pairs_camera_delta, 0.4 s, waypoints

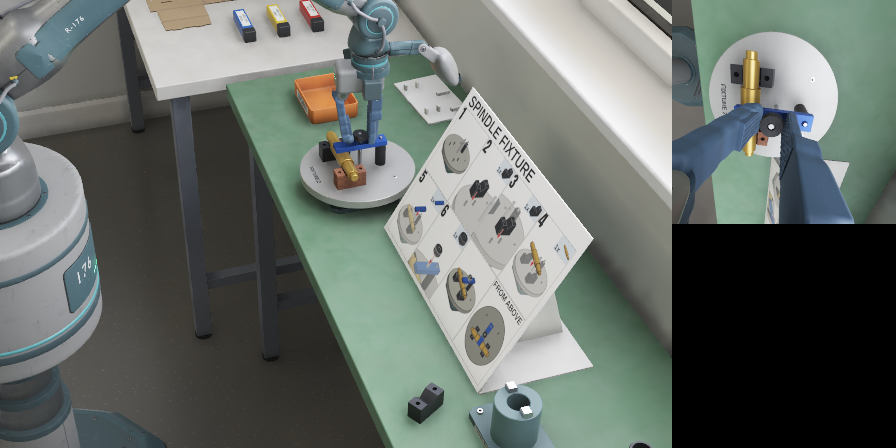R 57 -161 2025, 0 79 62, 99 -8 11, 27. Base. Camera 1235, 0 -79 -62

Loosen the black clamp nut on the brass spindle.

position x=+0 y=-1 z=+1 rotation rx=+0.1 ry=-4.2 rz=-3.3 grip=-27 | base forward=+0 left=+0 turn_left=+0.0
